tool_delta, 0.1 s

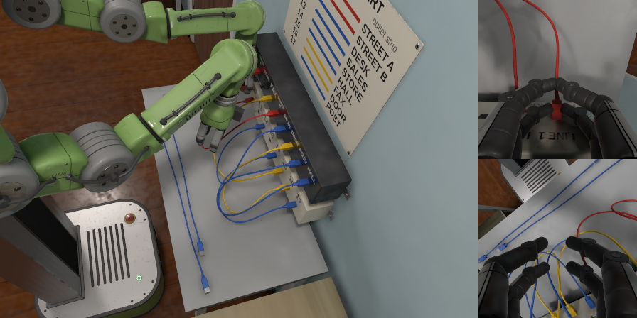R -1 723 520, -15 99 -4, 30 8 95, 21, tips 18 -19 146, 18 18 147, -18 19 146, -18 -19 146. L 77 808 784, -1 100 0, -28 0 96, 0, tips 19 2 146, 18 -7 146, -18 -12 145, -18 11 146. Base. Camera 925, 8 84 54, 100 -10 0

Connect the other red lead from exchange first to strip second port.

R499501500500500500501t500499500i500500500m500500500r500500500 L499500501500500500500t500469478i500543466m500542470r500457469 B500500500
